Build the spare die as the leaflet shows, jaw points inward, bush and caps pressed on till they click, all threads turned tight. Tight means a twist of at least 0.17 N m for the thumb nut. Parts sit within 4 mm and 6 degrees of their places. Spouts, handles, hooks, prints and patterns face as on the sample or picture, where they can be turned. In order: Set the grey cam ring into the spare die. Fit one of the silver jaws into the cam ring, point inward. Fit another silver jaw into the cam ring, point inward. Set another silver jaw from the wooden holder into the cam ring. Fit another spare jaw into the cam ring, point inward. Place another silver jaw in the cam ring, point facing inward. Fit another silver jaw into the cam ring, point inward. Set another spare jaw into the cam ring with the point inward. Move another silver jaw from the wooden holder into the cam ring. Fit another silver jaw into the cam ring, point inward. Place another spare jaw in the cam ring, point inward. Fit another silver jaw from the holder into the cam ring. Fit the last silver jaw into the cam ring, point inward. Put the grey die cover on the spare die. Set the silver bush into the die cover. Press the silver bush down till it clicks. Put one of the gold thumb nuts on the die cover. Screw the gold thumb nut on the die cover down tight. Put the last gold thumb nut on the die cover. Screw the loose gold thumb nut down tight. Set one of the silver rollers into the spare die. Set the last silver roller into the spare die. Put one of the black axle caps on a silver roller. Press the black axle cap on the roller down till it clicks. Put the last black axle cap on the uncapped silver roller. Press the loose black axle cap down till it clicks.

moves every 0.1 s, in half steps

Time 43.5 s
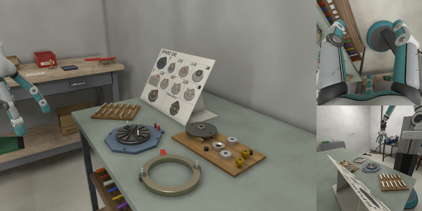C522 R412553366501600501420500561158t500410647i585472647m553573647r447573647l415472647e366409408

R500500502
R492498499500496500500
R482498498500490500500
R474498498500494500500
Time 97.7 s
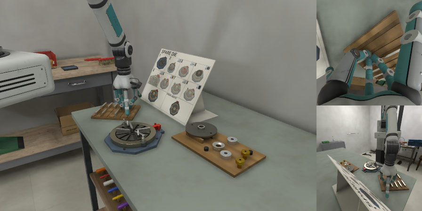C522 R459601503500600500401500517005t500489646i609464633m506508646r494508647l392465633e436462440

R500464498i493503506l506502505
R498444496i494502505l506502505
R491432489i494502505m493490493l506502505
R474448474i494502504l506502504
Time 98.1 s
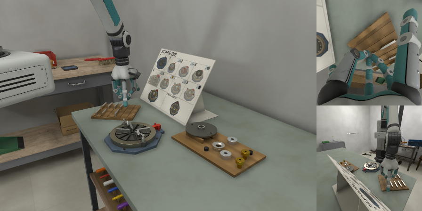C522 R458589502500600500401500517005t500490646i602467639m506508646r494508646l398467638e434454437

R460476454500498502500i497501502
R474492428500494502500
R502496402500488500500i498501501l504501502
R528498386500482500500i497501502l505501503
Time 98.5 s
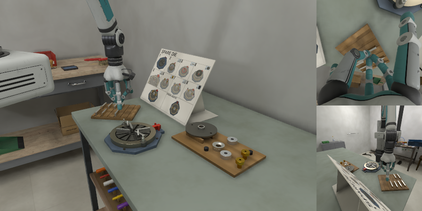C522 R454588485500600500401500510005t500490646i598468641m506508646r494508646l403469641e433443431

R540498385500476500500
R544498385498474500500i497501502l505501502
R544498385498476500500
R544498387500476500500i499500500m494490493l502501501
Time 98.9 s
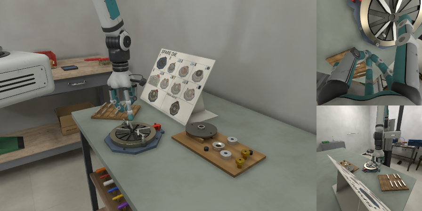C522 R464588460500600500400500492005t500490646i595469643m506508646r494508646l409470644e439435421

R542498385500476500500l503501501
R542498385498476500500
R544498387498478500500i498501501
R539502397500484500500i496501502
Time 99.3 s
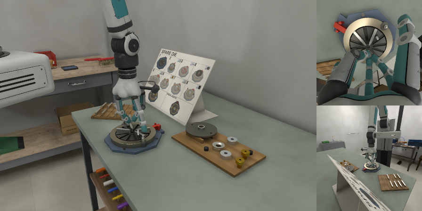C522 R473588436499600500403499475005t500490646i594469643m506508646r494508646l411471645e448431410

R533508413500490498500
R521522444
R508534475
R501526494498500500500i498501501
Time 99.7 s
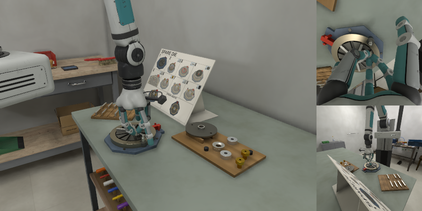C522 R476593426500600500404500472005t500490646i591470644m506508646r494508646l411471645e455433406

R500510498
hold
hold
R498506498
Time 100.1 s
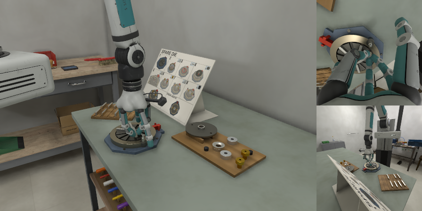C522 R476594426500600500404500472005t500490646i590471645m506508646r494508646l411471645e455434407

R498516498500502500500
R498518498
R500514498
hold
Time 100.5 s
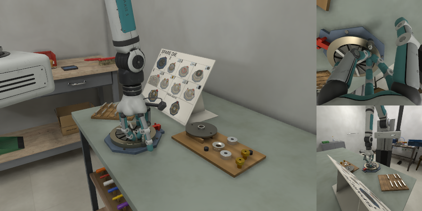C522 R476598426500600499404500473005t500490646i590471645m506508646r494508646l411471645e457437408

hold
hold
Rt500506497m497494497r504496498
Rt500499500m500499500r500499500
Rm500501500r500501500
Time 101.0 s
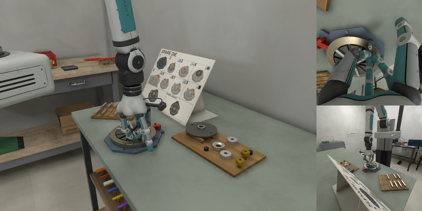C522 R476598426500600500404500473006t500489647i590471645m507508647r494509647l411471645e457437408

Rm500501499r499501499
Rt500500499m500501499
Rt500499499i501500499m501501499r499501499l498500499
Rt500498499m502502500r499502500
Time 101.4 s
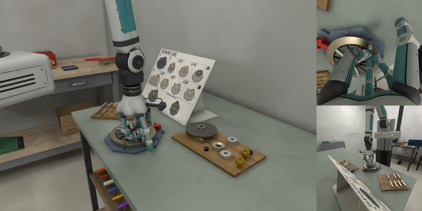C522 R476598426500600500404500473009t500487646i590471645m507510646r492510646l411471645e457437408

Rt500498500
R498488498t500499500i507497496l493497497
R498470498i512496493l486495492
R498454504i513496492l485495490
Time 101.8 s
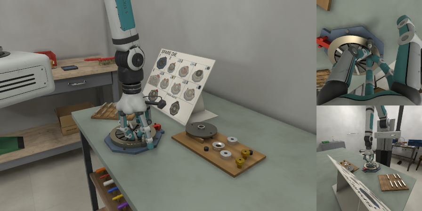C522 R476595426500600500404500473013t500486646i596469642m509512646r492512646l404469642e456434407

R493444513t500499501i512496492l487496491
R481454539500504500500i510497492l490497492
R468476572500510500500i508497493l493498494
R458494595500518502500i506498495l496499496
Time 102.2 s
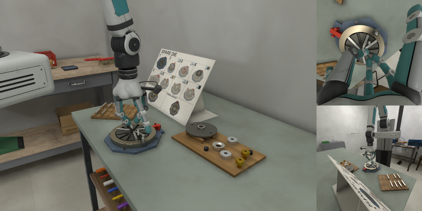C522 R472586435500600500403500476014t500485647i608465633m509512646r492512646l390464632e448429408

R451500604498524502500
R451498606498528500500l498499499
R451498604498530500500
R451498604500530500500
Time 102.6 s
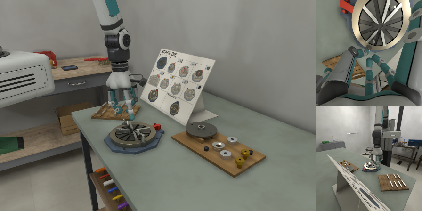C522 R462586458500600497400500496014t500485647i612464629m509512646r492512646l387463629e439433419

R451498606500530500500
R453500602500526502500
R456502595500518502500
R468510570500510500500
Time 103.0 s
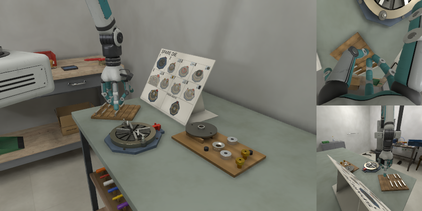C522 R452587481499600496401500515014t500485647i612464630m509512646r492512646l387463629e432440429

R483524539
R493528513
hold
hold
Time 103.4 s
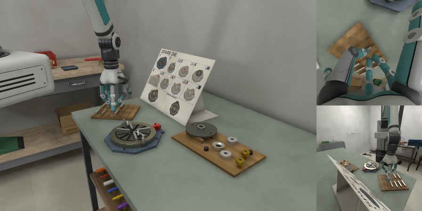C522 R449592487500600496401500517014t500485647i612464630m509512646r492512646l387463629e431445433

hold
hold
R502514498
R500530498
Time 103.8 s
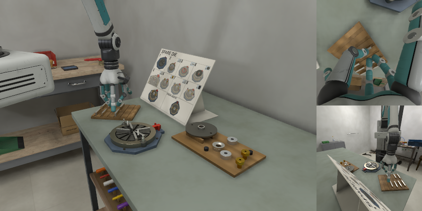C522 R449593487500600496401500517014t500485647i612464630m509512646r492512646l387463629e431446433

R500538496
R500534498
R500526496
R500518496
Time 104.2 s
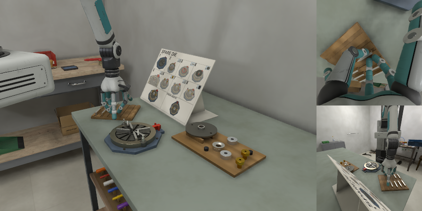C522 R449600486499600496401500517014t500485647i612464630m509512646r492512646l387463629e432452436

hold
hold
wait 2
Rt500504500m498498500r502497500
Rt500506500m497497500r503496500
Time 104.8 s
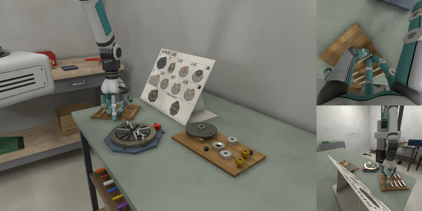C522 R449601486499600496401500517013t500485647i612464630m509511647r492511647l387463629e432452437

Rm497496500
Rt500506500m497496500r503496500
Rt500503498m498498498r502498498
Rt500508495i497501502m496495496r504494496l502501502
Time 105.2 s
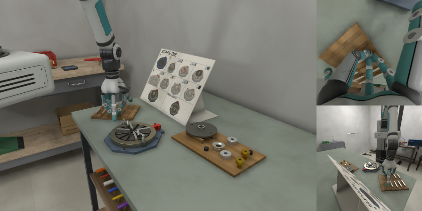C522 R449601486500600496401500517007t500489648i612464630m507510648r493509648l387463629e432452437

R500500498t500513491i494502505m493491492r507491492l506502505
Rt500514491i494502505m492490493r508490493
Ri494502505l506502505
Ri494502505r507490493l506502505
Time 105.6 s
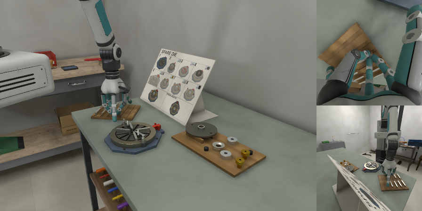C522 R449602486499600496401500517005t500491646i606466635m507509646r494509647l393465634e432453437

Ri494502504l506502505
Ri494502504l506502504
Ri494502504l506502504
Ri504499497m494493495r505493495l497499498
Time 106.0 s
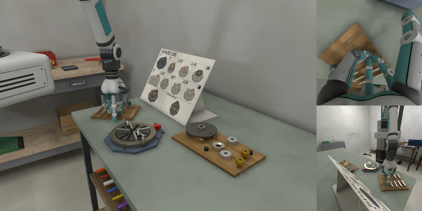C522 R449602486499600496401500517005t500490646i599468639m507509646r494509647l400467639e432453437

Rl497499498
Ri504498497
Ri504498496r506492495l497499498
Rt500512493i504498496m495492495
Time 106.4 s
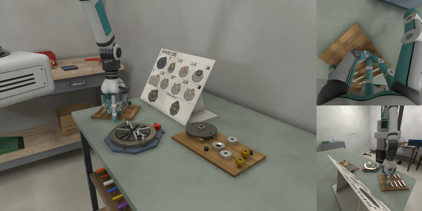C522 R449602486499600496401500517005t500491646i603466636m506509647r494509647l397466637e432453437

Ri505499496m496493496r505493496
Ri506498495l497499498
hold
hold
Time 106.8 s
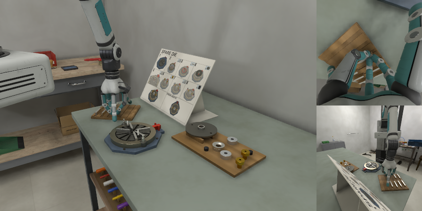C522 R449601486499600496401500517006t500491646i609464631m507510647r494510647l393465635e432453437

hold
R503482492
R505464482
R516452455500502500500
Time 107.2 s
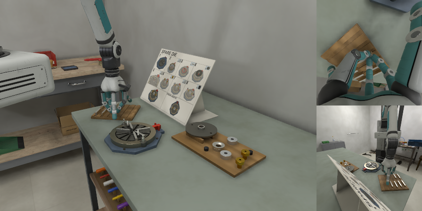C522 R450598485500600496401500517006t500491646i610464630m507510647r494510647l394465635e432449435

R526450424
R534462403500504500500
R537476393500504500500
R537484389500504500500
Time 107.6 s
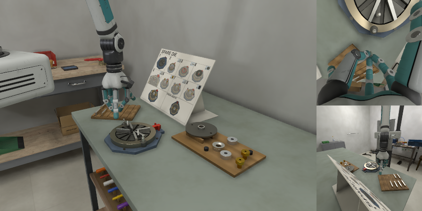C522 R456590466499600497402500519006t500491646i610464630m507510647r494510647l394465635e436437425

R537486389500504500500
R537486389500506500500
R537488391
R537500393498504500500
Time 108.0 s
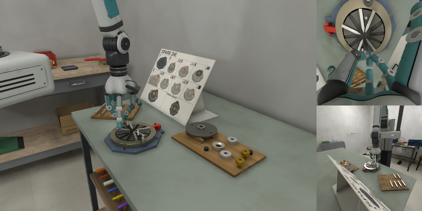C522 R464588442499600498403500522006t500491646i610464630m507510647r494510647l394465635e443430413

R532514402
R522528432
R511534463
R505524484
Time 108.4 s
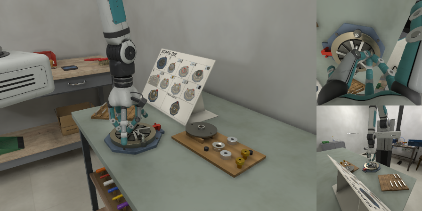C522 R469593427499600497403499524006t500491646i610464630m507510647r494510647l394465635e451432409

R500508496
hold
hold
R502506496501502506500
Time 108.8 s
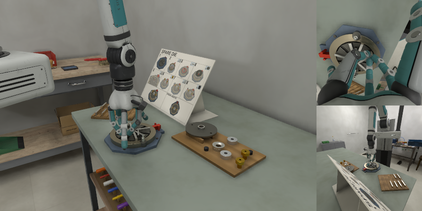C522 R469594427499600497403500524006t500491646i610464630m507510647r494510647l394465635e452433410

R504516496503504510500
R504518498
R500514498
hold
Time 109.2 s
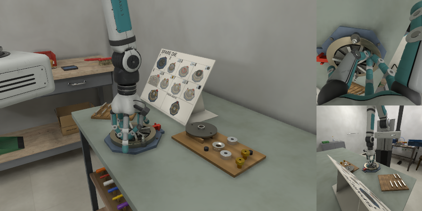C522 R470598426494600498403495525006t500491646i610464630m507510647r494510647l394465635e455437410

hold
R500500498i501500499r504494497l497499498
hold
Rt500509495m497495497r503496498l498500499
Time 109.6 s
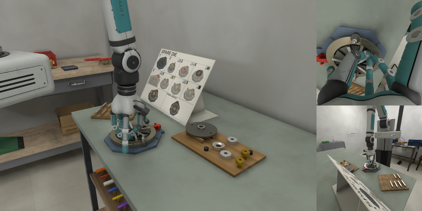C522 R470598426494600498403495525006t500491646i611464630m507510647r494510647l392465634e455437410

R500500498500498502500t500503498m499498499r501498499l501500501
Rt500499500i500500501m500501500r499500500
Rr499501500
Rt500499500i499500501m500501500
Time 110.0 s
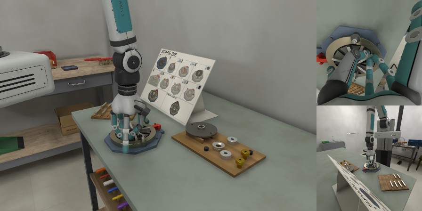C522 R470598426494600498403494524008t500490647i612464630m508511647r494510647l393465634e456437410

Rm501501500r499501500
Rt500497500m502502500r498503500
Rt500496500r497503500
R498498498500502500500m501501500r497503500
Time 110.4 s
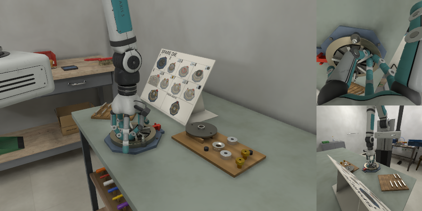C522 R470598426494600498403494524012t500488646i610464631m509512647r492512647l393465634e456437410

R498484504t500497500r498503500
R493468513r499501500
R479462540502500498500i501500499r500499500l497499498
R464464567502498498500i502500499r501498500l496499496
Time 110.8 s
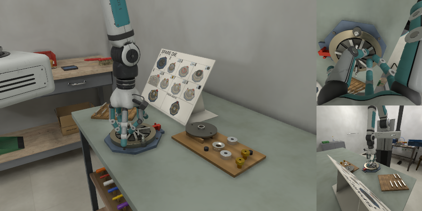C522 R468593431494600498403495525016t500485646i610464630m509513647r490514647l393465634e451433410

R454476588500496498500l495499496
R451488600500496498500t500500501
R449496602502496498500
R447498600502496498500m499499499l496499496
